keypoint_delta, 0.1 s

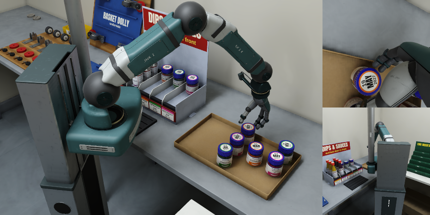R 325 858 1081, -47 87 -17, 82 50 29, 72, tips 15 3 124, 24 90 126, 6 90 125. Base. Camera 963, -2 58 81, 100 3 0

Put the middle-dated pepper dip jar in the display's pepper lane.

R500527500496498499504503502t500500500i500500500m500500500
